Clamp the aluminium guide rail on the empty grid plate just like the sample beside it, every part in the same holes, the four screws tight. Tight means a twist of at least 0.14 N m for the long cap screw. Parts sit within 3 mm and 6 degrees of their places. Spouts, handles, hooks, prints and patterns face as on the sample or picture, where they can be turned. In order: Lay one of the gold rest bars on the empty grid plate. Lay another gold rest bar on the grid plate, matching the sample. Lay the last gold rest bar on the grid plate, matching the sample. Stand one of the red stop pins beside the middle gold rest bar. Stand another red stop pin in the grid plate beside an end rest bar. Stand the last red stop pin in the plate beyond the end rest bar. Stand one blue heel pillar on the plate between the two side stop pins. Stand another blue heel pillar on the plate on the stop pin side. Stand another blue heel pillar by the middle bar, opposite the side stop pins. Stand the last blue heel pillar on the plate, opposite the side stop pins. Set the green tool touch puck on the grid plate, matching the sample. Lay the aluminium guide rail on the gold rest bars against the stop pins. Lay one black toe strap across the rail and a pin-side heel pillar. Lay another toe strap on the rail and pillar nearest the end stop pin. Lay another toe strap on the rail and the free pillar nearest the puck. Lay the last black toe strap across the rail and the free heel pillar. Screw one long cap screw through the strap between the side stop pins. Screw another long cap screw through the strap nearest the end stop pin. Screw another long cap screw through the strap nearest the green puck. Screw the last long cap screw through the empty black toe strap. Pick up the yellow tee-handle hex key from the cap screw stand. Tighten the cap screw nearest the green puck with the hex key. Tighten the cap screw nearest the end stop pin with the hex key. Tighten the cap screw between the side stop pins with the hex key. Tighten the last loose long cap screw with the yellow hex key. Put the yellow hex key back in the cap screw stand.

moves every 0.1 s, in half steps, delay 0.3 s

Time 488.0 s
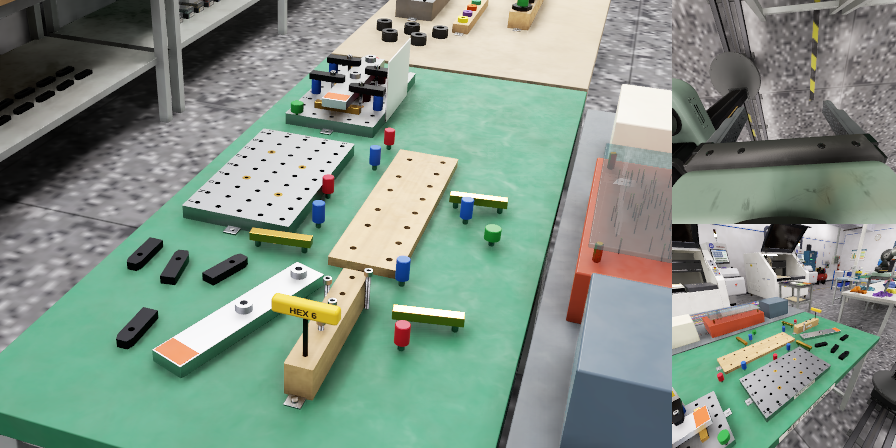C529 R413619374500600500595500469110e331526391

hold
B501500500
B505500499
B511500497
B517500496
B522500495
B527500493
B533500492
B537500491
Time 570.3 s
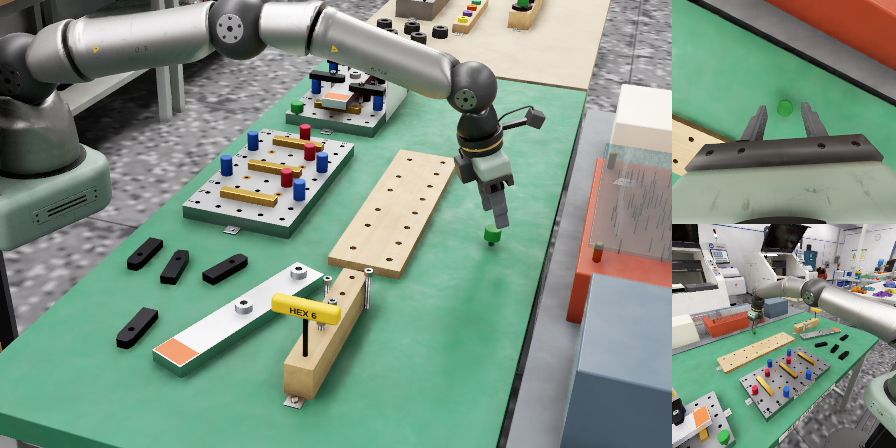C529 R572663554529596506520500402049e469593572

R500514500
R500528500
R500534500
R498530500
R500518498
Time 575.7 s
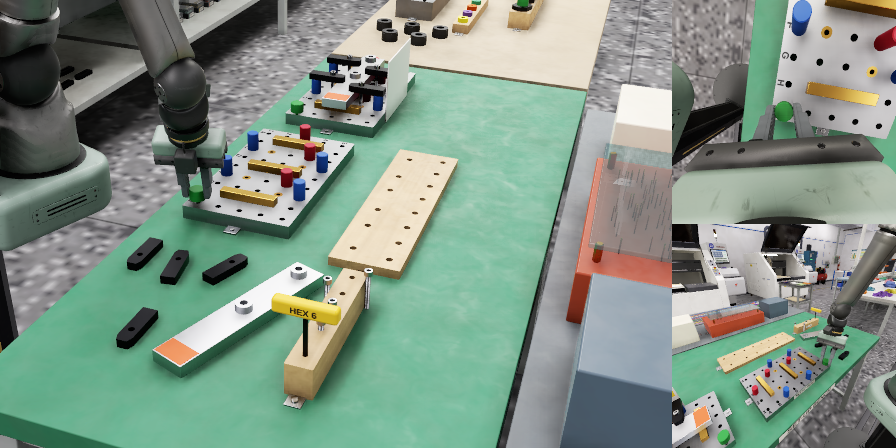C529 R449667572502596529600500494026e408530567

hold
R500504500500500500515
hold
hold
hold
R500490500
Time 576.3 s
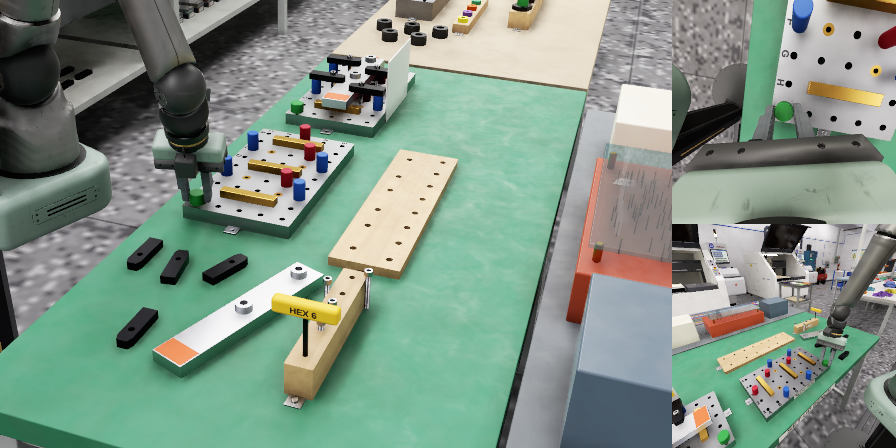C529 R449668572502595530600500494041e410531565

R500474500
R503464490498502500500
R512464471496506500500
R521474444494514501500
R533486415492520501500
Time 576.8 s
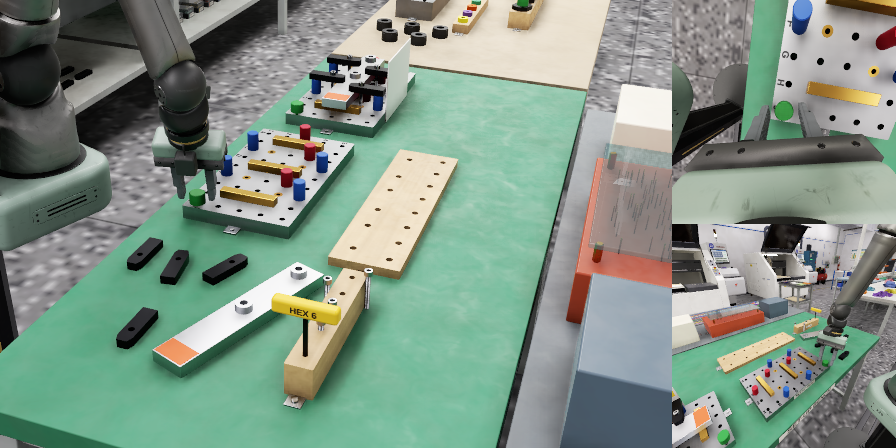C529 R449664572502596529600500494041e406528569

R539498398490524503536
R539502392488526503500
R539504392488524503500
R540504390487524504500
R540504390487526504500
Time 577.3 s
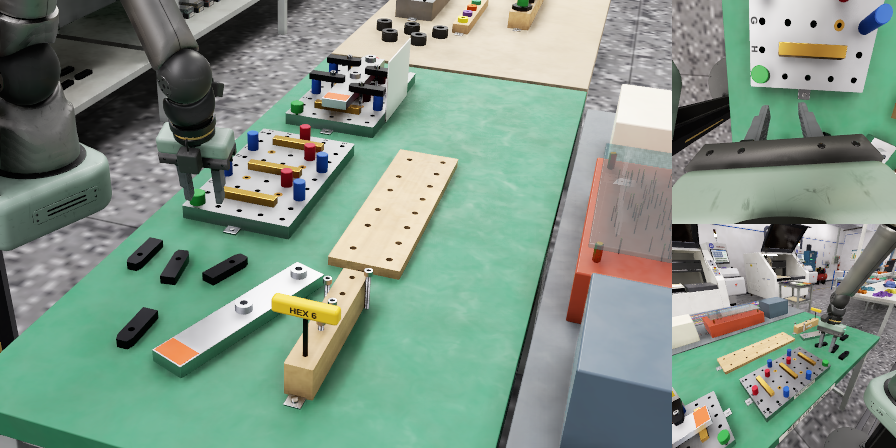C529 R457660551505598522597500477061e408530565

R539502392487526504500
R540502390487526504500
R540504390487526506500
R535508396489524507500
R534514407489522505500
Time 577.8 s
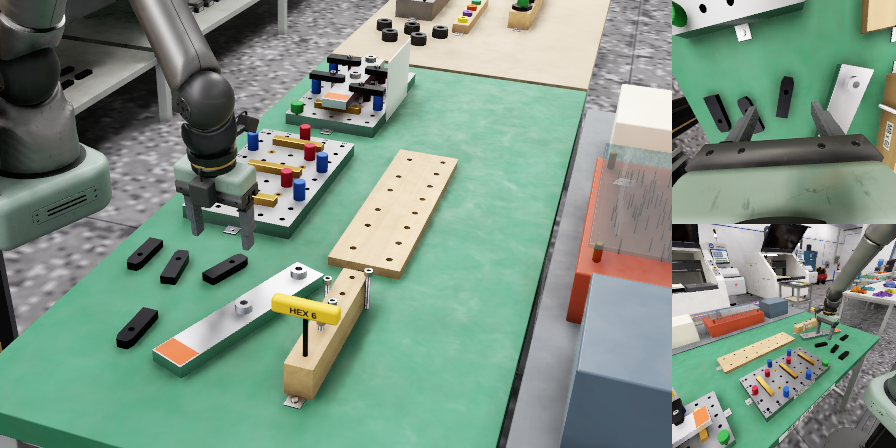C529 R468660521504599509589500454077e419538556

R522520432492516503500
R512524471
R503522494
R500514502500500500500
R500506502
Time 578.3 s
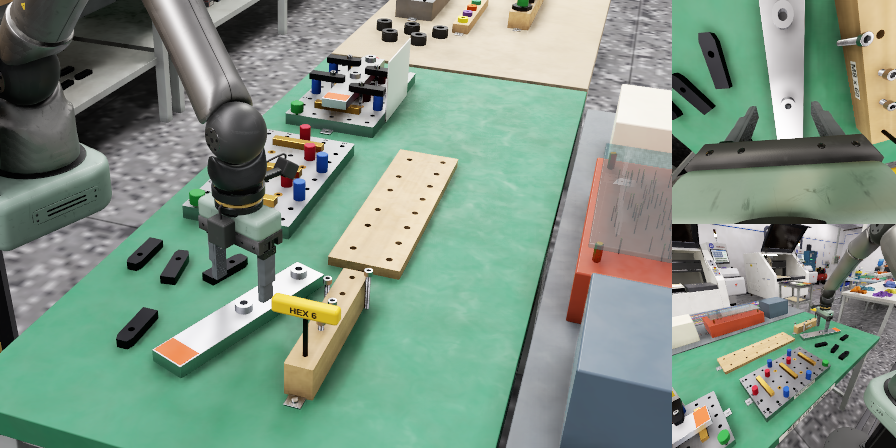C529 R476664497500600500578500438077e430548548

hold
hold
R500516500
R498530502
R498534502
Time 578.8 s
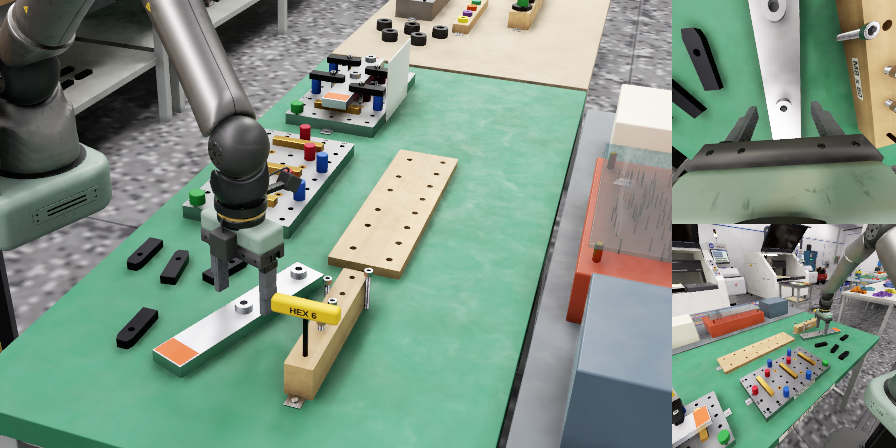C529 R476667497500600500578500438077e430549548

R500530500
R500518498
hold
hold
R500500500500500500460
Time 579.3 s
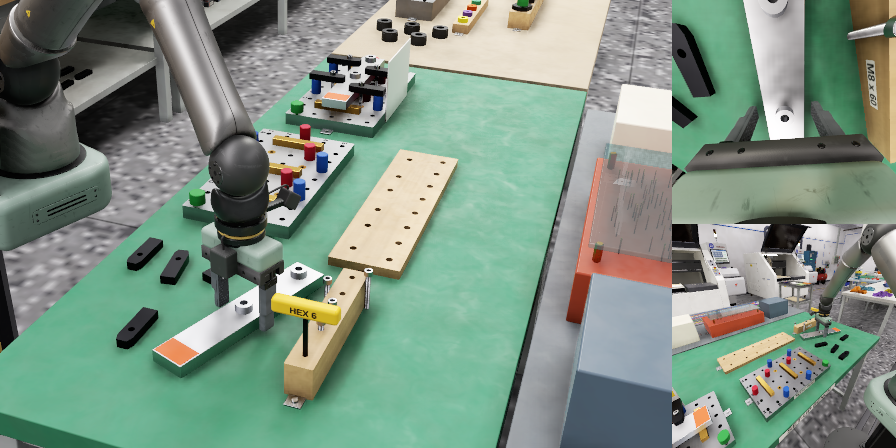C529 R476674497500600500578500438077e433552545

R500500500500500500460
R500500500500500500460
R500500500500500500490
R500500500500500500490
R500500500500500500490
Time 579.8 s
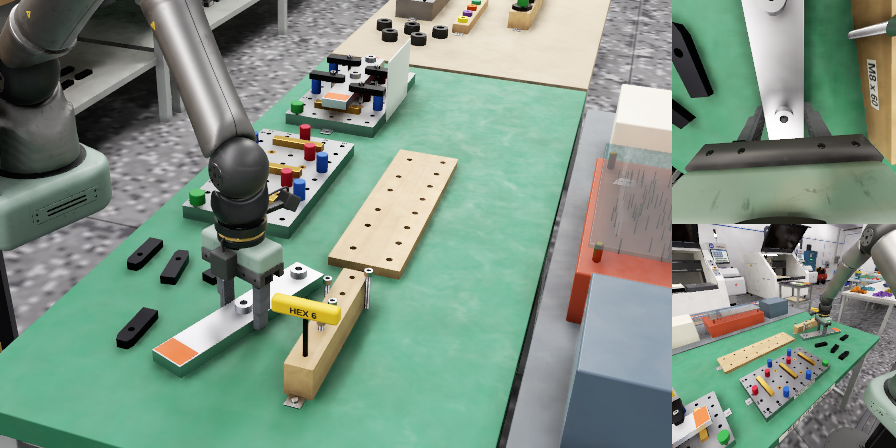C529 R476674497500600500578500438054e433552545

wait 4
R500480500
R500458502
R500438504
R500428514
R503442545500496500500
R504462579500492500500
R505478605500490500500
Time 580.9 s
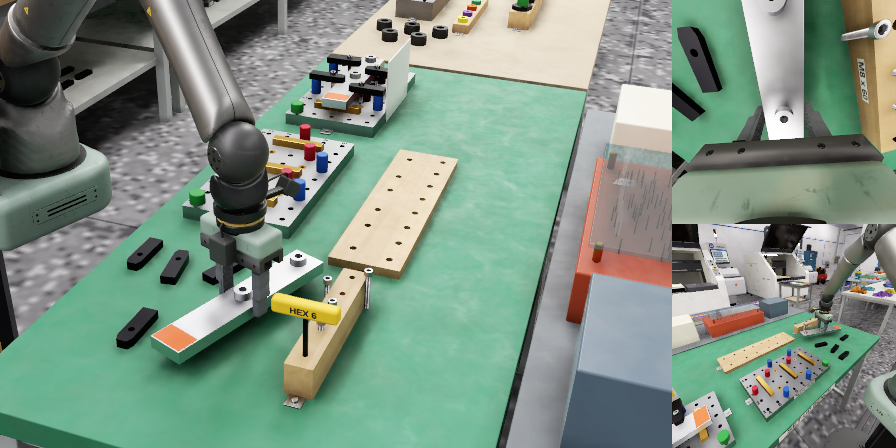C529 R476665498500600500578500438054e429546550

R504486617500488500500
R503488621500488500500
R505488620500488500500
R505488620502488500500
R505490622502488500500
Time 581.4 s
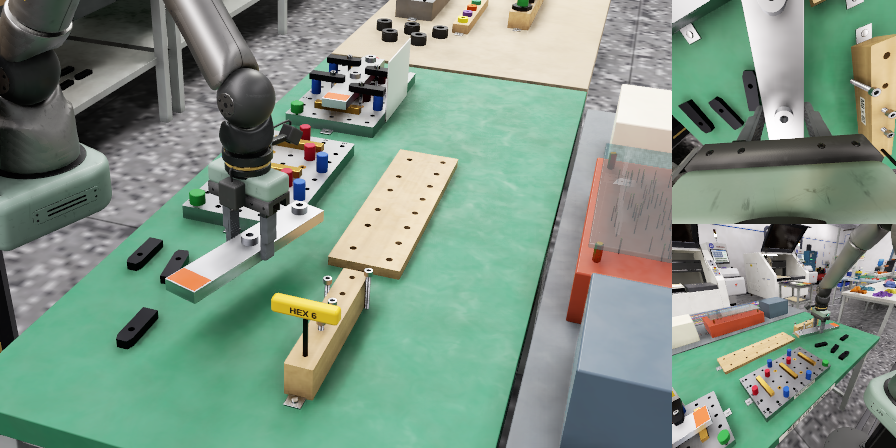C529 R477658523500600500583500445054e423537565

R503490621500488500500
R503488621500488500500
R503488619502488500500
R503488619502488500500
R505488620500488500500
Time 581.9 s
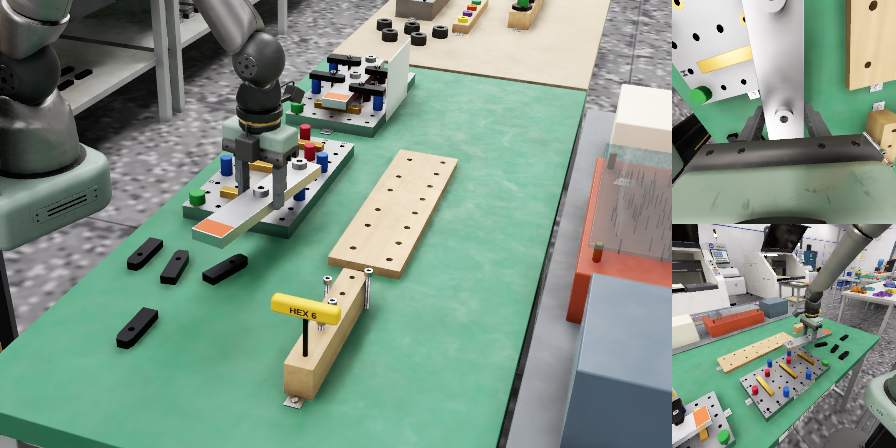C529 R478656557500600499589500454054e418532579

R505490620500488500500
R503496619502488500500
R503502609502490500500
R502512567500494500500
R502518520
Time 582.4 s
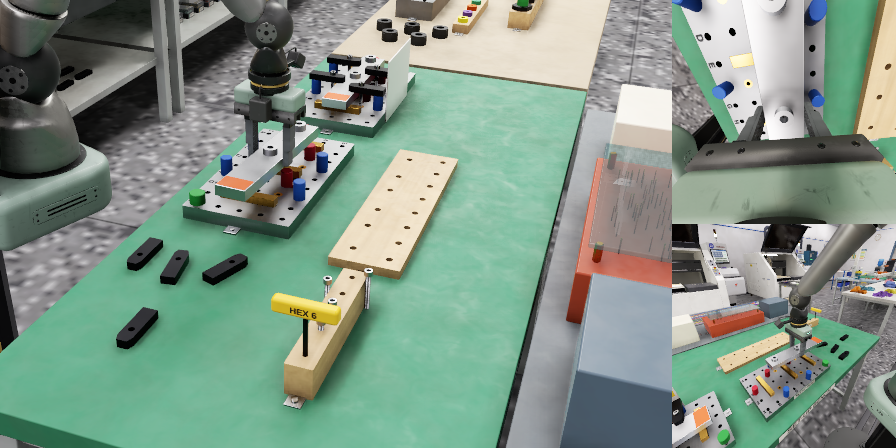C529 R479655591500600500593500464054e417531590

R500514498
R500506496
R500500498
hold
hold
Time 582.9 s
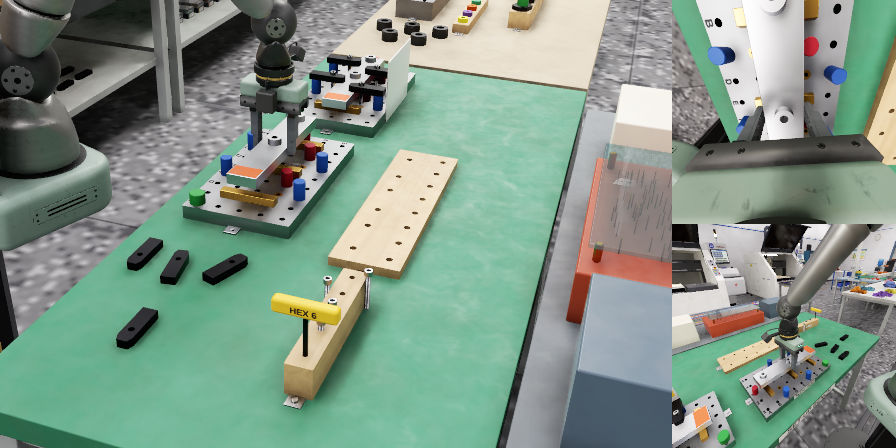C529 R479659602500600500595500468054e420533593

hold
hold
hold
R498494500
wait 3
R498500498
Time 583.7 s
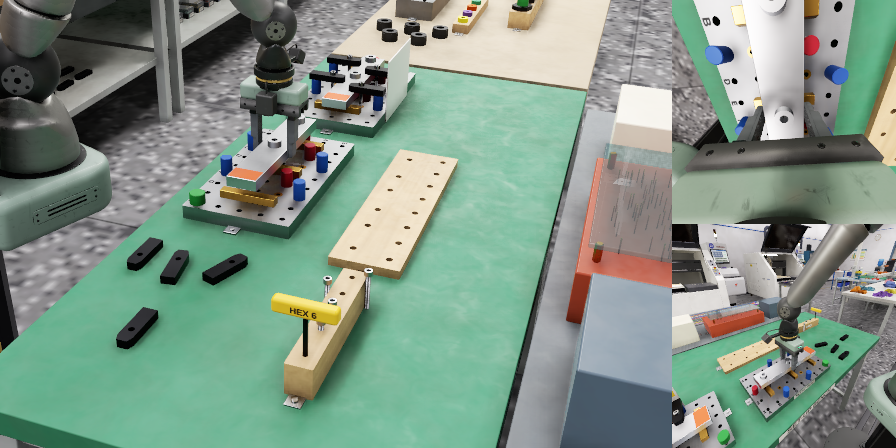C529 R479660602500600500595500468054e420533593

R498504498
R500508500
R500512500502498498500
R498512500
R498510500500500500500
R500504502
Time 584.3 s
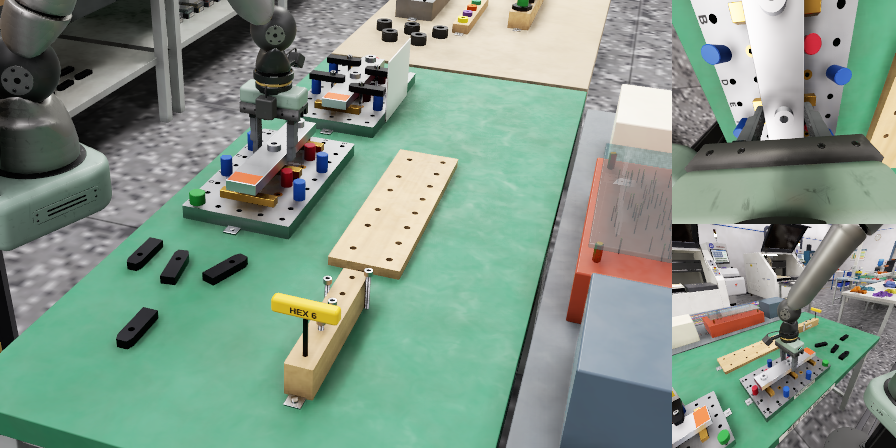C529 R479663602500600500595500469054e422534593

R500498500
hold
hold
hold
hold
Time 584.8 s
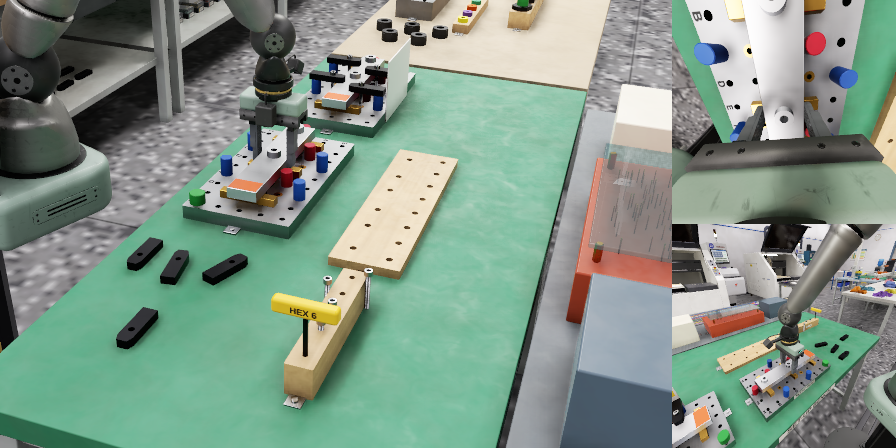C529 R479665602500600500595500469054e424535593

R500500500500500500514
hold
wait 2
R500492500
R500474500
R495464489
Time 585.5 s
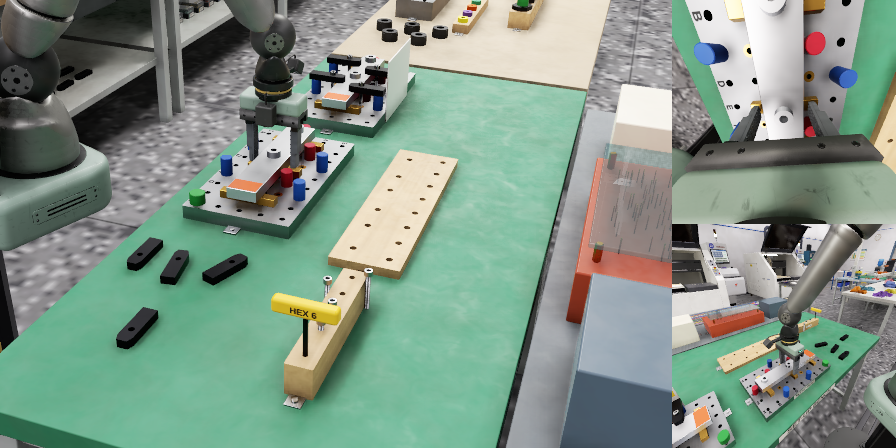C529 R479665602500600500595500469068e424535593

R488464468
R479476441
R470492414
R464502397500500500477
R463504391
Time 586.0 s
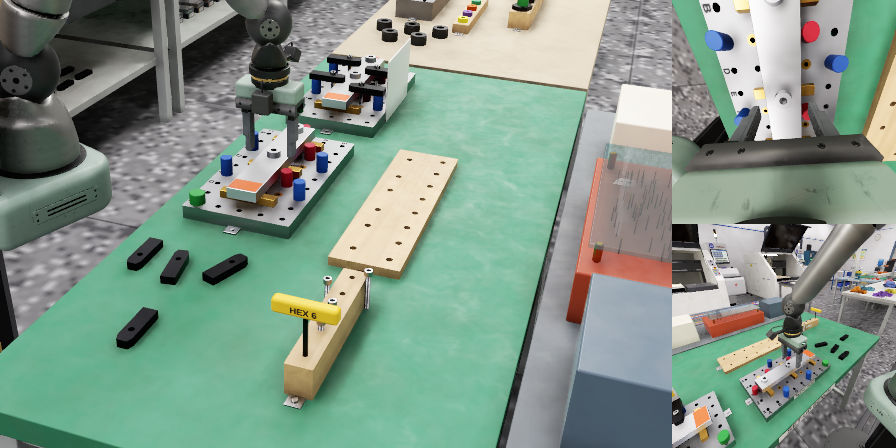C529 R476657595500600500595500469068e416531590

R461506390
R461506390
R463506391
R463508391
R461508390
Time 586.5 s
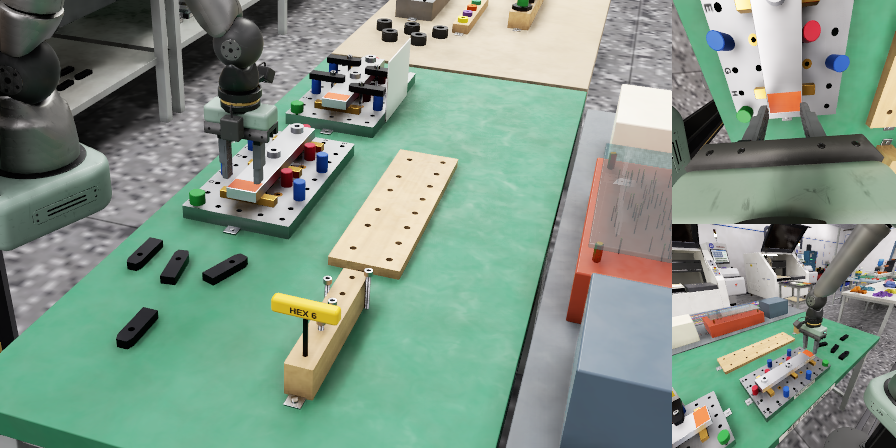C529 R466658565501600501595500469045e411529580

R461506390
R461506390
R463506391
R463506391
R463506391498502500500
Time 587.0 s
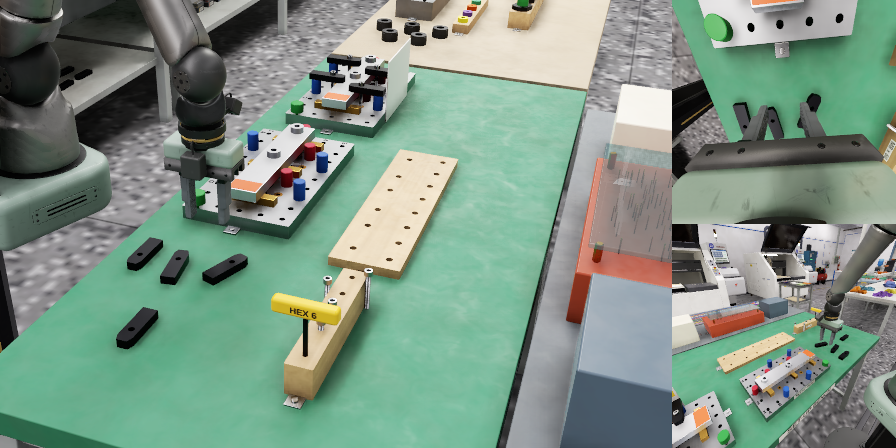C529 R456660535500600501595500469045e410530568

R463506391
R463506393
R463510395
R464516399
R475522426
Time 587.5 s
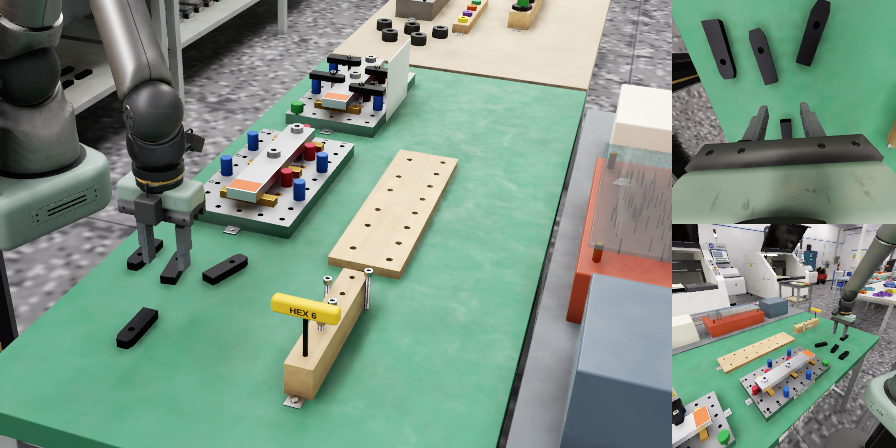C529 R445662504500600500595500468045e411535553

R490526467
R499522494
R500514502
R500506502
hold
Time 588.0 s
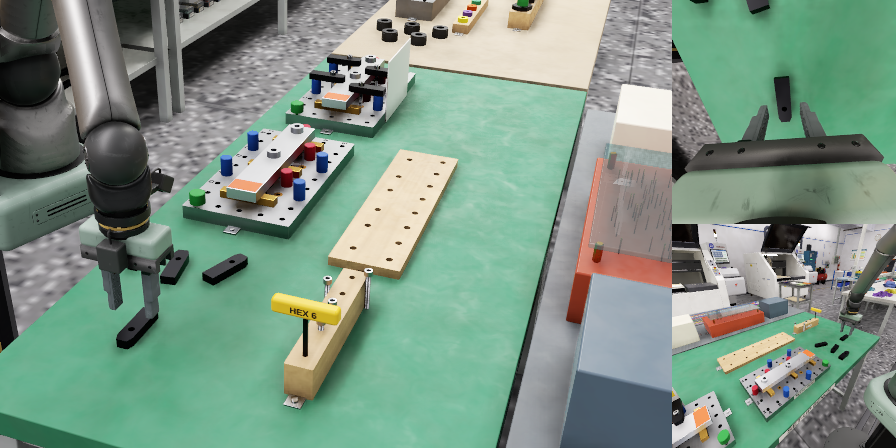C529 R440667488500600500595500468045e412541542

hold
hold
R500512500
R500526502
R500530502
R500524500
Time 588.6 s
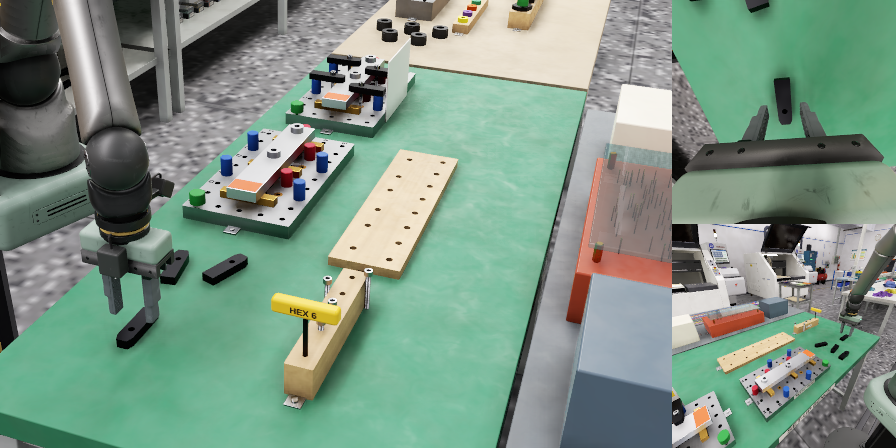C529 R440668488501600500595499468045e413542541

R500514500
R500506500
hold
R500500500500500500460
R500498500500500500460
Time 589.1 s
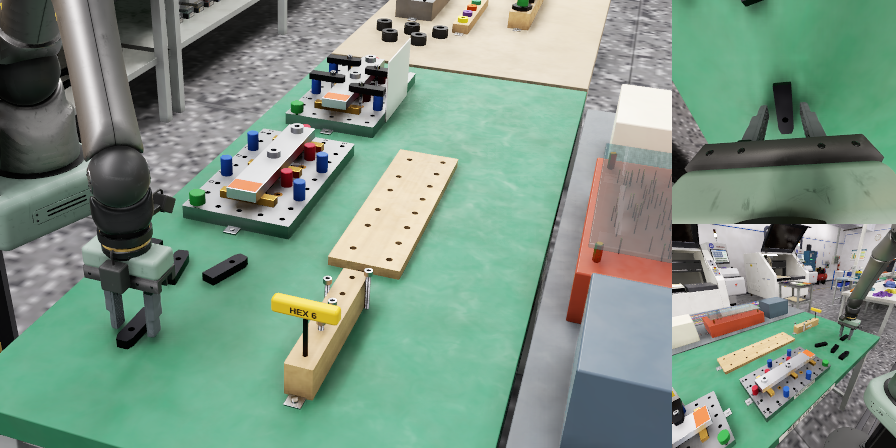C529 R440675489500600500595500468045e415544538

R500498500500500500460
hold
hold
hold
R500500500500500500460
hold
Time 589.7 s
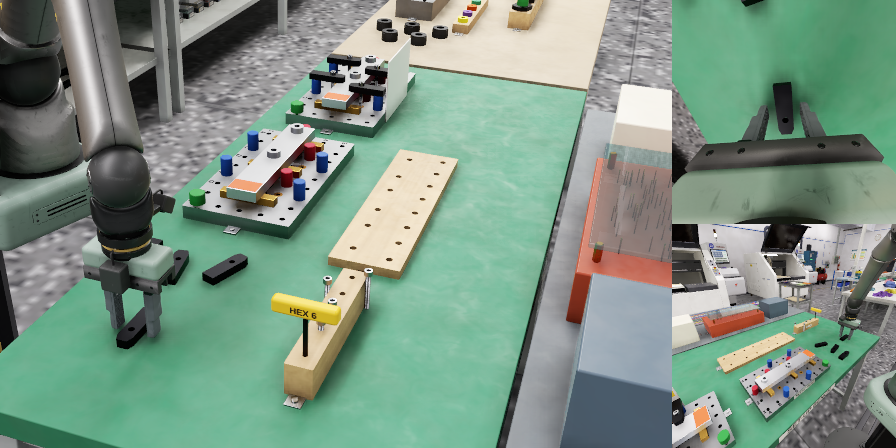C529 R440674489500600500595500468045e414544538

hold
hold
R502484500
R505468507500502500500
R519462539500518500500
R537466573500538502500
